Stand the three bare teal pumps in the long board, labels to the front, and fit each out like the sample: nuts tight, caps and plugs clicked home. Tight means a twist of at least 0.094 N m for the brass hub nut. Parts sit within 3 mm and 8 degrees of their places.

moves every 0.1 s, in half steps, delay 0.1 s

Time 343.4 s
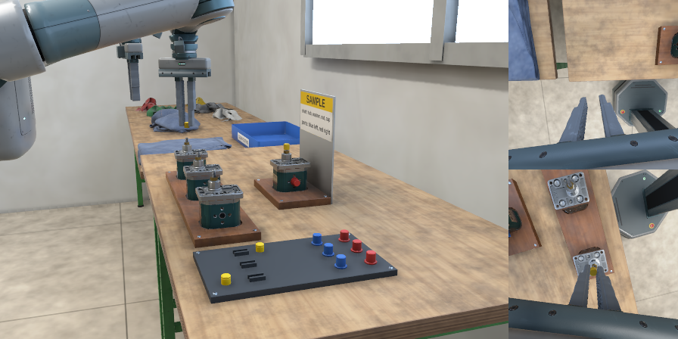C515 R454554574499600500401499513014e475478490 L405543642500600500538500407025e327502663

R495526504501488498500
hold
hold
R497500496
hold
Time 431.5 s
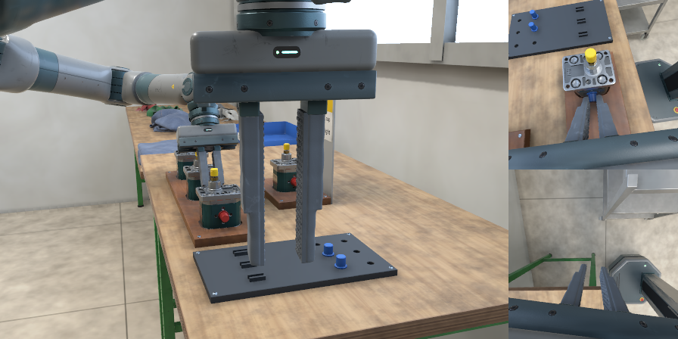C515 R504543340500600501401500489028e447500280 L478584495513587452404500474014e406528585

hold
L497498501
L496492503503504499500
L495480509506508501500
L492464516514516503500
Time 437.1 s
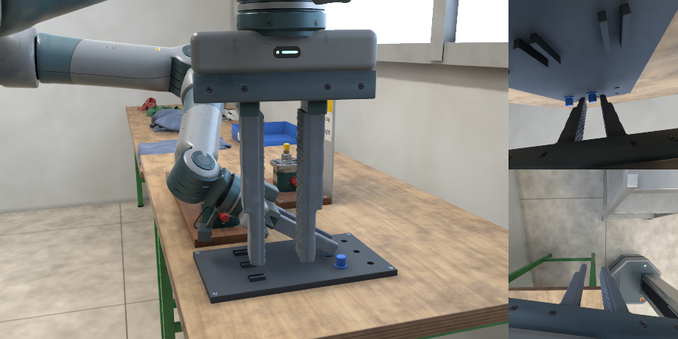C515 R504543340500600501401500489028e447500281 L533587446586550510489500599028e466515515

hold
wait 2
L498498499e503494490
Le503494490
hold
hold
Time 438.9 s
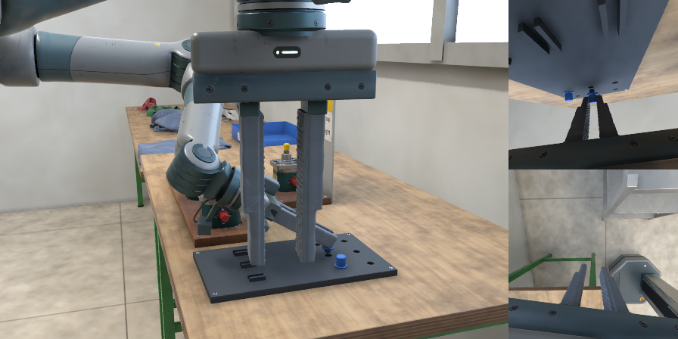C515 R504544340500600501401500489028e447500281 L532583446585551511487500599014e466512515

L443454592493466530500e486452556
Re504500502 L430462617491462534500e476454576
L422466626489460535500e470460583
L418468631487460534500e462464593
L416468630487460534500e456468597
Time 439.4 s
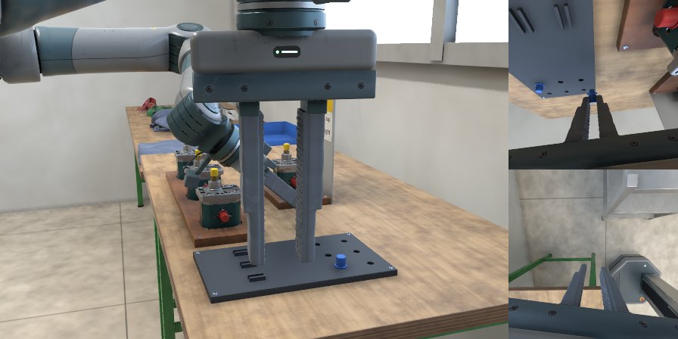C515 R504544340500600501401500489028e448500281 L521575465569568525465501594014e463503526

L416468630485460533500e449468602
L416468630483460532500
L415468627479458532500
L415466627477458531500
L416466625476458528500
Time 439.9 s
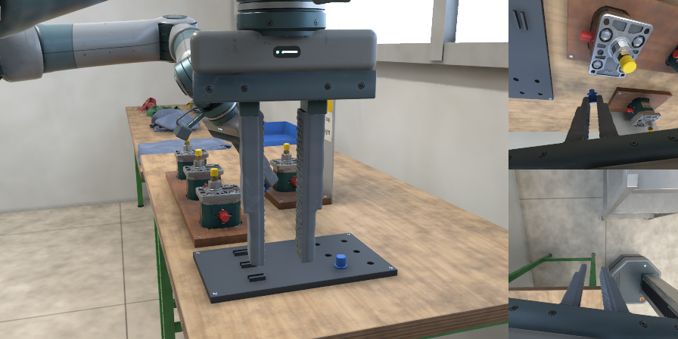C515 R504543340500600501401500489028e447500280 L504568492542585532439501579014e450496551

L416466625476460528500e408480605
L415466623474460527500
L416466621474460524500
L417464619472460524500
L419464620471460521500
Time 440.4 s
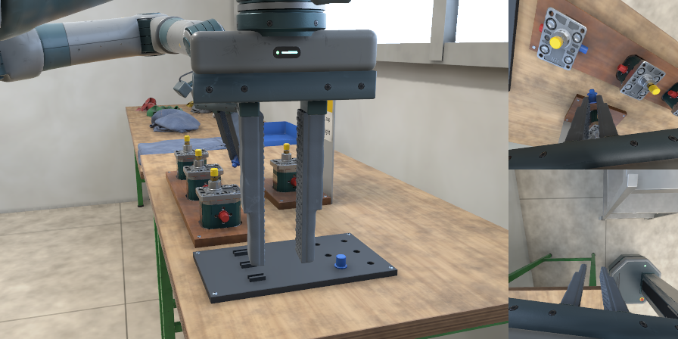C515 R504544340500600501401500489028e447500280 L490562514520595525421501562014e434494568

L420464618469460520500
L421464616468460517500e371498577
L421462615467460516500e372504568
L423462616467460515500e372504559
L424462614467460512500e368510553
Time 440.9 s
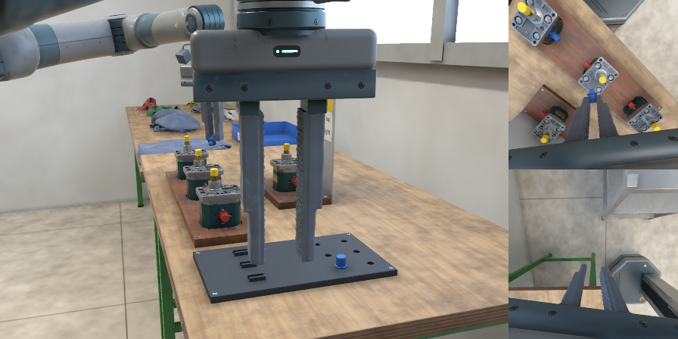C515 R504543340500600501401500489028e447500280 L473554539502600504406501535014e404494588

L426466610466460509500
L435482593465460506500
L448506570465460506500
L466542534466460505500
L486576501464462504500
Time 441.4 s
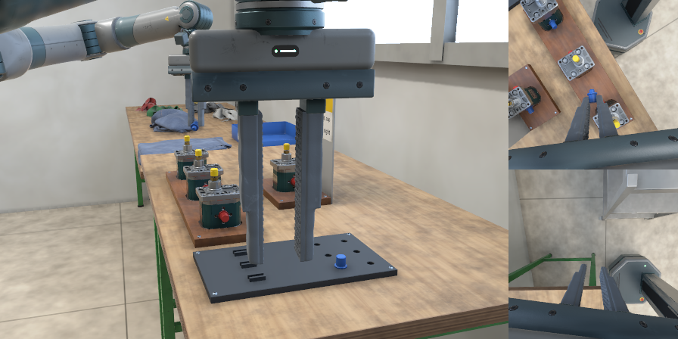C515 R504543340500600501401500489028e447500280 L462552556499599483401501511014e385497594

L502604471466462500500
L510620455465462497500
L514622451466462496500
L514616451467464494500
L512594461473470495500
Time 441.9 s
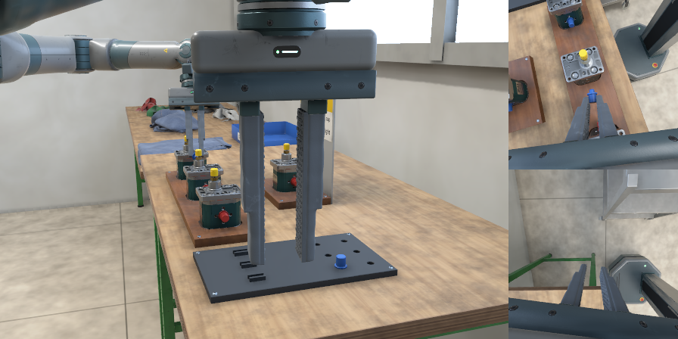C515 R504543340500600501401500489028e447500280 L463572550506592461401500485014e376506596

L509570471480478494500
L505540482488486496500e496510500
hold
hold
hold
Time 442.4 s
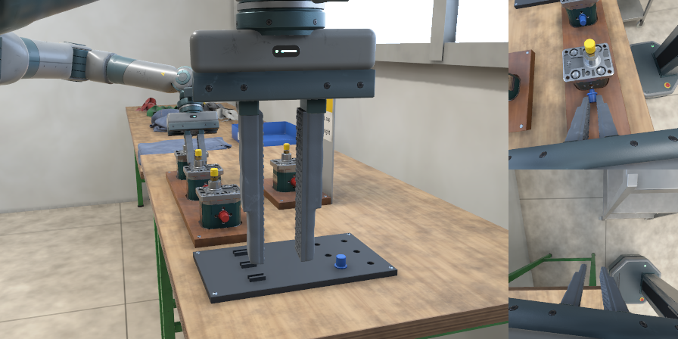C515 R504543340500600501401500489028e447500280 L465584546513587452404500473014e373511596

hold
hold
hold
hold
L499500497
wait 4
L497498496
L498498495
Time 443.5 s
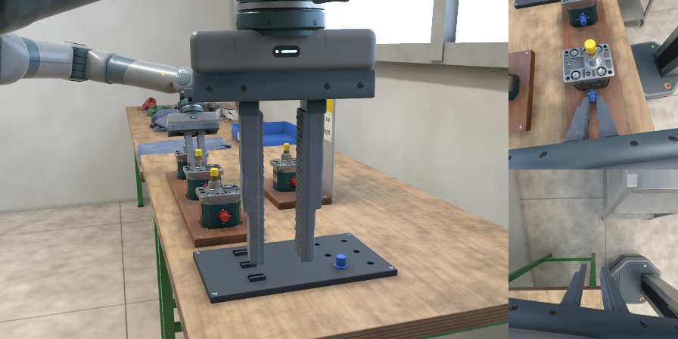C515 R504543340500600501401500489028e447500280 L465584545513587452404500473014e374511596

L500498491
L501498489
L502498488
L501498485
L502498483
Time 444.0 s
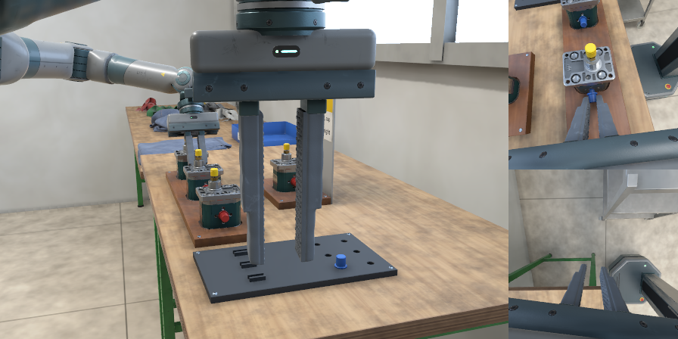C515 R504543340500600501401500489028e447500280 L465584543513587452404500473014e374511596

L504496480
L504498475
L506498472
L507498470
L506498467
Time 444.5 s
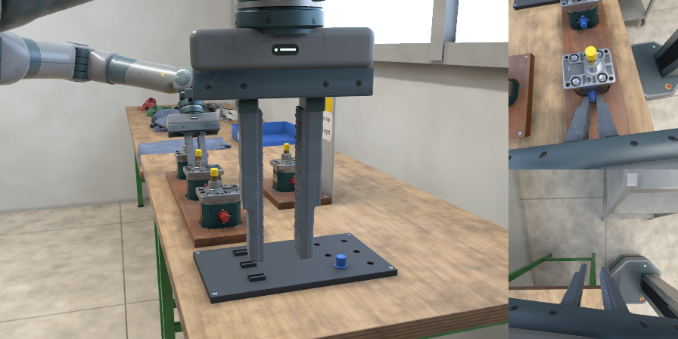C515 R504543341500600501401500489028e448500281 L466584542513587453404500472014e376511596

L506498467
L506498467
hold
hold
L503500486
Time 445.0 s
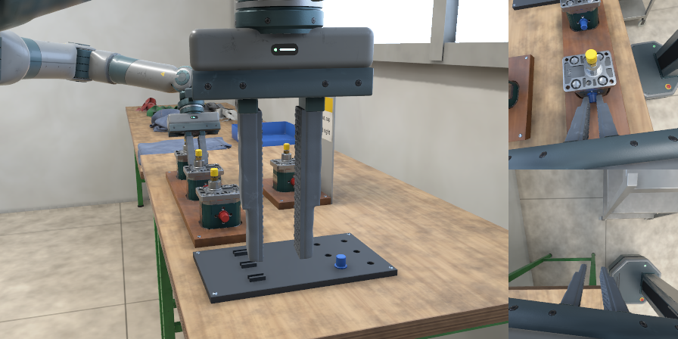C515 R504543341500600501401500489028e448500281 L466584541513588454404500472014e377511596

L500500496
L497500501
L497498505
hold
hold
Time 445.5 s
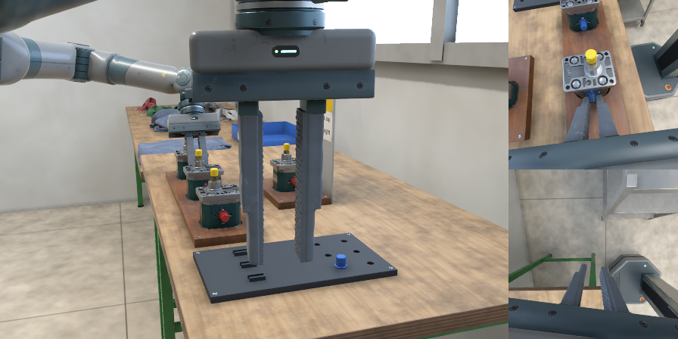C515 R504543340500600501401500489028e447500280 L466584541513587452404500473014e376511595

hold
hold
L499496502498500499514
hold
L496498503
hold
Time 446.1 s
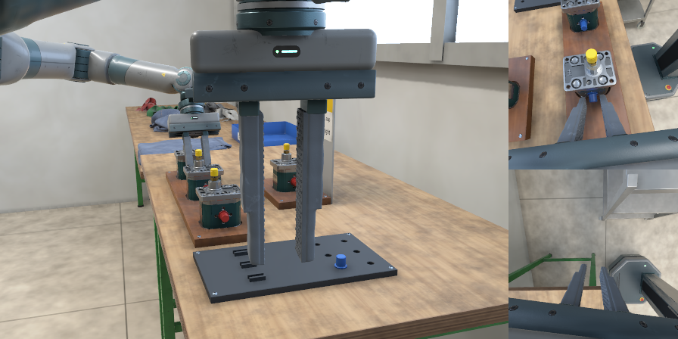C515 R504543340500600501401500489028e447500280 L466584541513587452404500473028e376511596

L495488504504504500500
L493468512508508502500
L491440522514516503500
L487412534522524505500
L482392543528532503500
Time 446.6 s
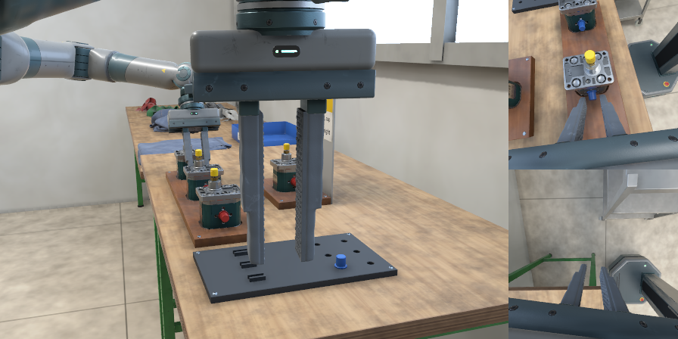C515 R504543340500600501401500489028e447500280 L465581543511588454403500476028e376510596

L482380547532536503500
L487384538535538503500e542448493
L499398520535538503500e556446489
L514426487536538501500
L532458451535538498500
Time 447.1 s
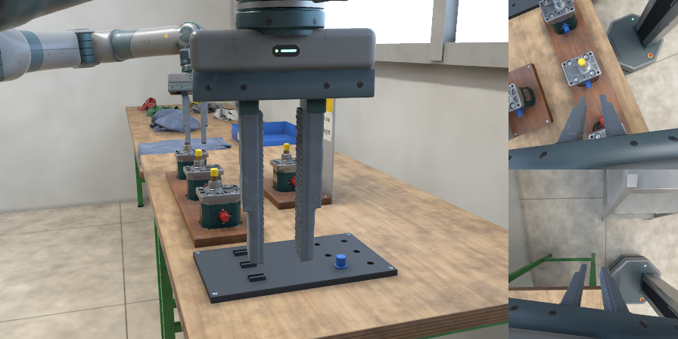C515 R504543340500600501401500489028e447499280 L463559550501596472400501499028e381501595

L548486421536538496500
L558504402534538495500
L564514391535538494500
L569516387532538490500
L570518383533538488500
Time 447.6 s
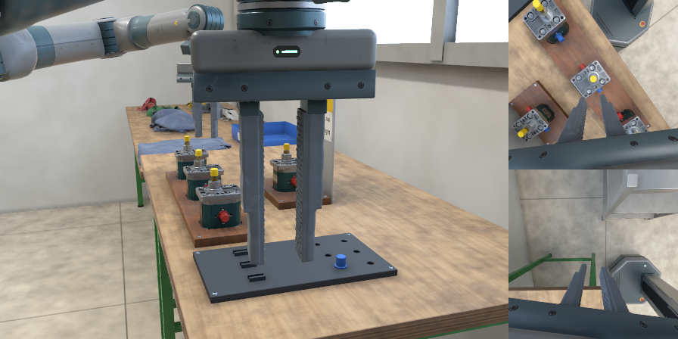C515 R504543340500600501401500489028e448500281 L472556537499600496403500525028e403495588

L570518383532538487500e637480416
L571518382531538485500
L571516382530538482500
L571516382528538481500
L574516381527538478500
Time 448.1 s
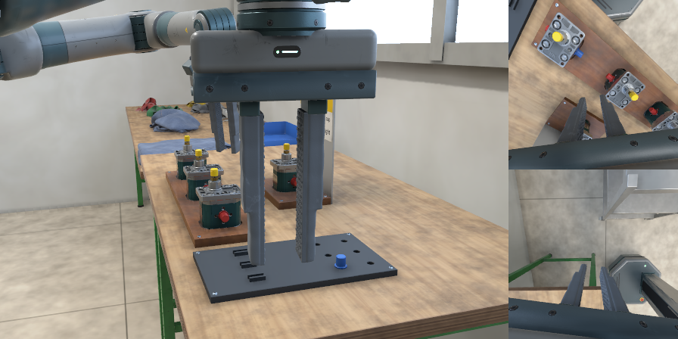C515 R504543340500600501401500489028e447500280 L487559514509598517413499549028e430492571

L574516381526538477500
L574514381526538477500e595496380
L575514379524538476500e586498380
L576512377523538474500e578500378
L576512377521538473500e568504380
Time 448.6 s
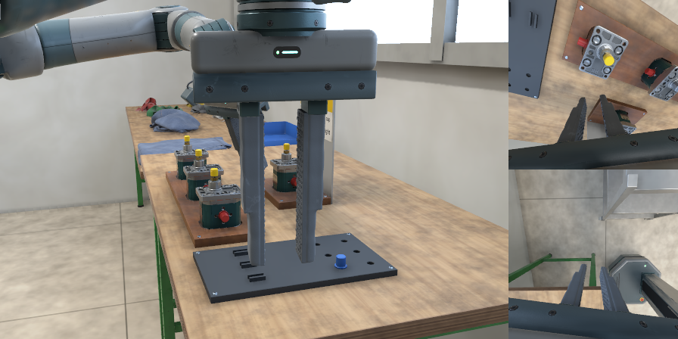C515 R504543340500600501401500489028e447499280 L503563488531590531430499572028e454491544

L574514376522540471500e561506376
L575514375520540470500
L575512375519540469500
L576510373514538469500
L576510373512538468500
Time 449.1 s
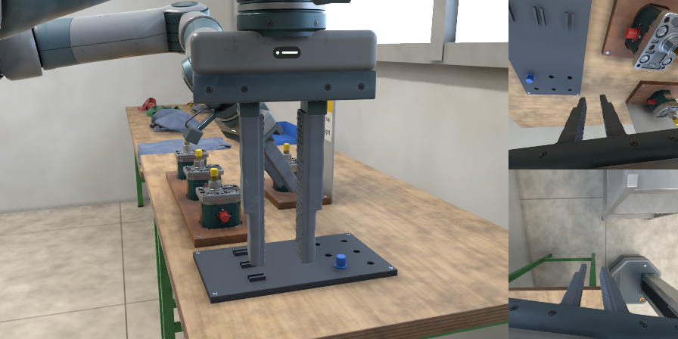C515 R504544340500600501401500489028e447500281 L517566465553579532449499586028e463492524

L574514376512538468500e527526397
L570520381511540465500e522530407
L559532396509538466500e516534423
L546548418506536467500e510548451
L531556446505532473500
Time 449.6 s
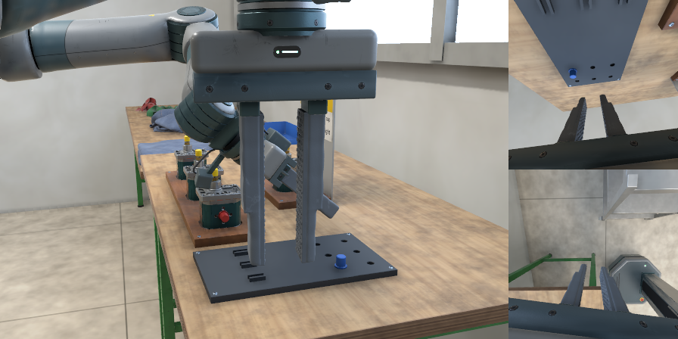C515 R504544340500600501401500489028e448500281 L533570439577561521475499597028e469498503

L518554471503526477500
L507540486
L500524496500510491500
hold
hold
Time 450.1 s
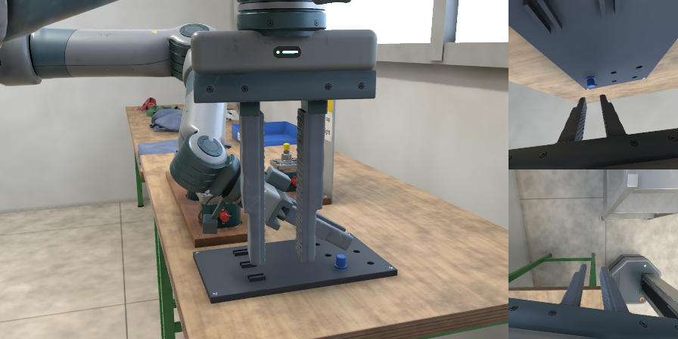C515 R504543340500600501401500489028e448500281 L536579434586551511488500599028e469505501

hold
hold
L497498501
hold
hold
L496496503
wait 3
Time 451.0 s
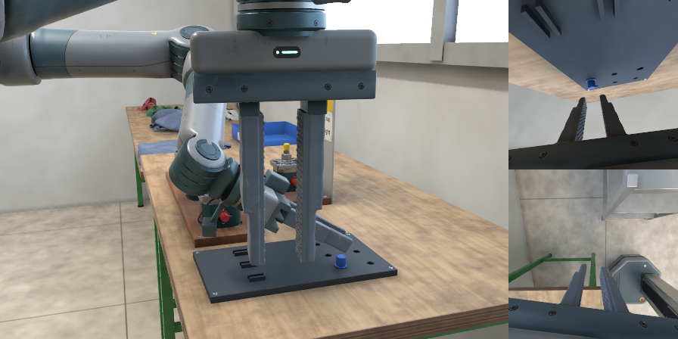C515 R504544340500600501401500489028e448500281 L536579434586550510489500599028e469506502

hold
L499508502
L499516502
L499526502
L499530502
L497532501
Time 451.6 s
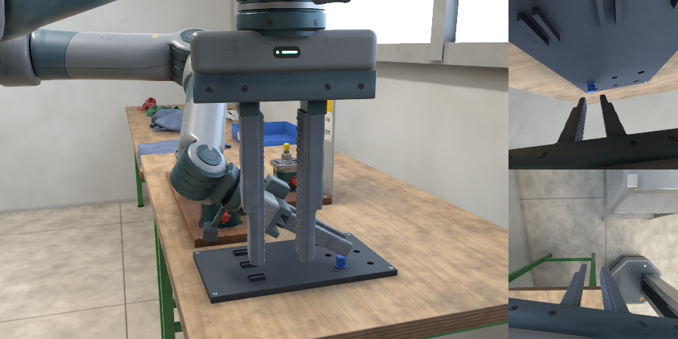C515 R504543340500600501401500489028e448500281 L536582434586550510489500599028e469507502

L497530501e500522487
L497520501
hold
hold
hold
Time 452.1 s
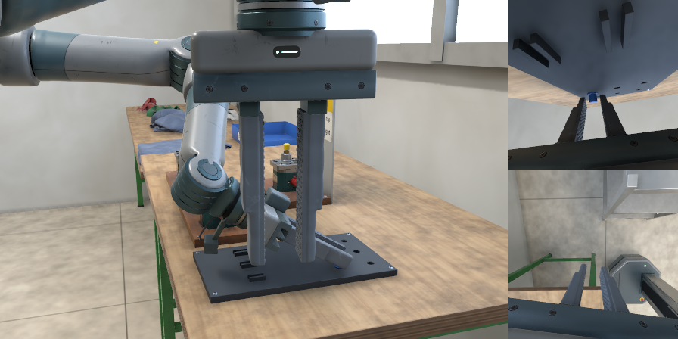C515 R504543340500600501401500489028e448500281 L536587434586550510489500599028e469511501

L496498503
L496498503500498500500
hold
hold
L497498501500500500472
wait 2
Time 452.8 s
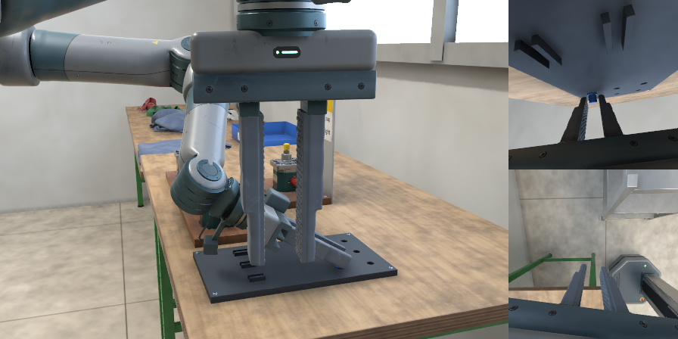C515 R504544340500600501401500489028e448500281 L536587434586550510488500599015e469511500

hold
L497496501
L499486502
L497472505
L491454518499492506500
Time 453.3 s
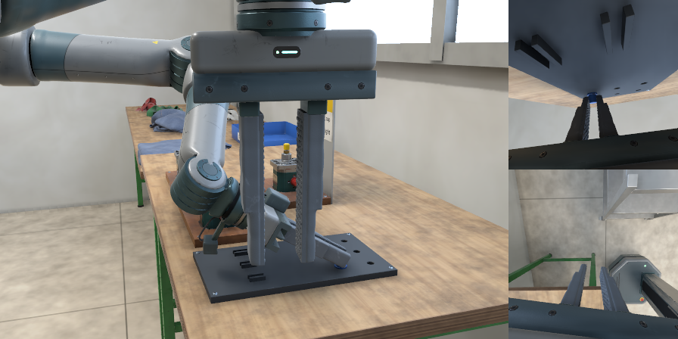C515 R504544340500600501401500489028e448500281 L536587434586550510488500599014e469511501

L479444539498484512500
Re500500500 L462446573496478520500e494448546
L445458604494474524500e487448572
L436468627493470526500
L429476639492468528500
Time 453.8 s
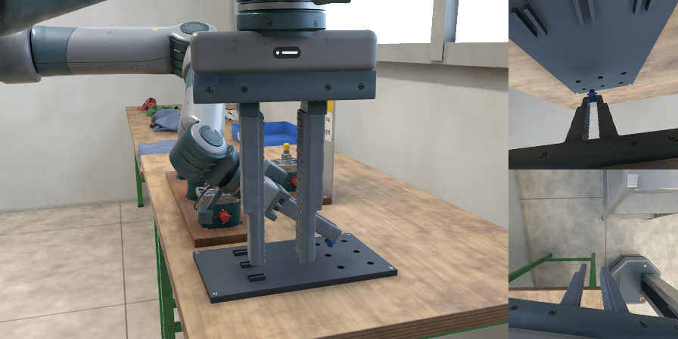C515 R504544340500600501401500489028e447500281 L532578443580558517479500598014e468502508

L426476640492468528500e468470608
L425478642490468527500e461470613
L425478642489468526500e454468614
L425478642489468526500e447470612
L425478639486468527500e439474615
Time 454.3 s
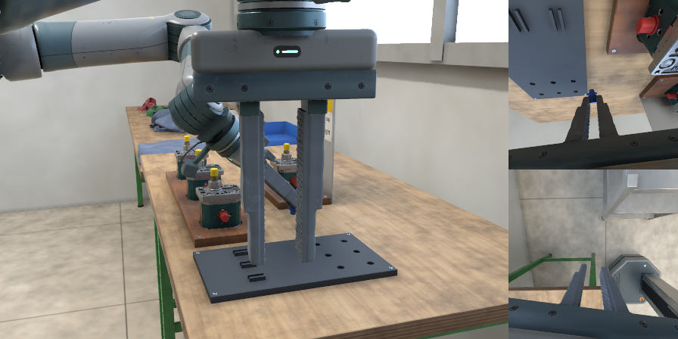C515 R504543340500600501401500489028e447499280 L518573470564572528459500591014e462496529

L425476639486468527500e431478618
L425476639484466526500e424478614
L425476639485468524500e416480612
L425476637483468523500e407480612
L425476634482468522500
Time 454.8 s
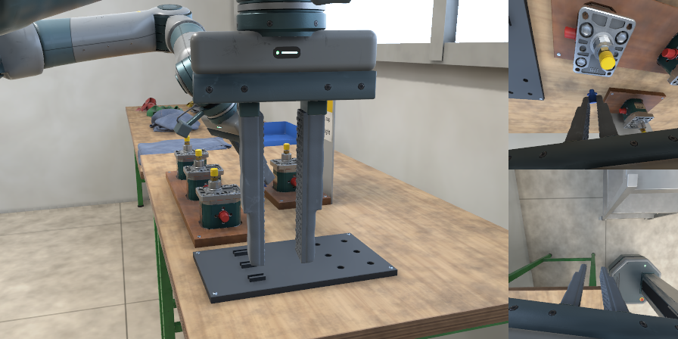C515 R504544340500600501401500489028e447500280 L504569497544584532440500580014e448491553

L426476633480468521500
L426474633480468521500
L426476633481468519500
L427474631479468518500e381498584
L427474631477468517500e378498576
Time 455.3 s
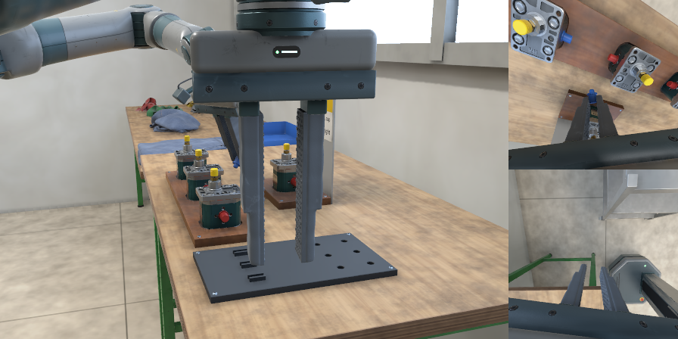C515 R504543340500600501401500489028e447500280 L490565523524593527425500566014e426489574

L427474629477468517500
L427474629476470515500
L427474629476470515500
L427472629476468512500
L428472627476468512500
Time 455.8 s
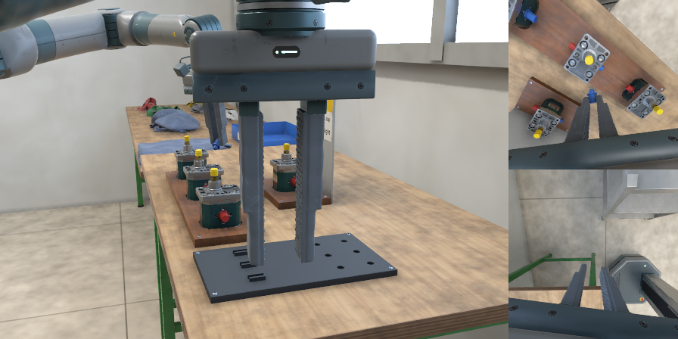C515 R504543340500600501401500489028e447499280 L477560548509598516413500548014e402490588

L430472628474468511500e396510529
L431472626475470509500
L431472626475470509500
L432472625473470508500
L434472626474468507500
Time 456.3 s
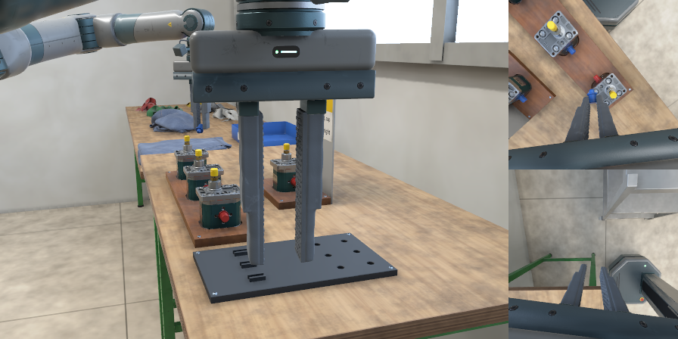C515 R504543340500600501401500489028e447500280 L463555574500600499404500529014e381493594

L435474624472468506500
L436484618471468503500
L443500603470466502500
L461538565470464502500
L479576523470464500500e485522503
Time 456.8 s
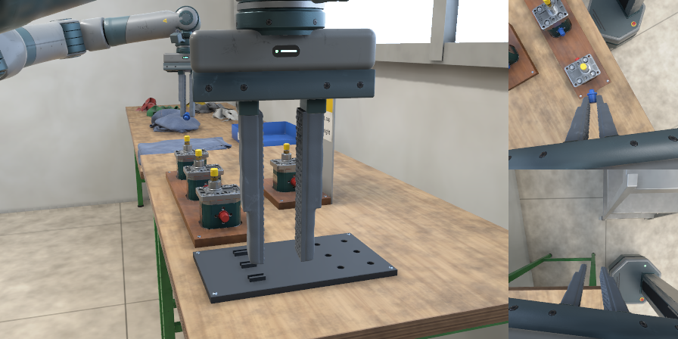C515 R504543340500600501401500489028e447500280 L451551597499598478400500507014e369496596

L497610485471466498500
L508624463472468497500
L514626453473470495500
L514618453476472494500
L512596461480476494500
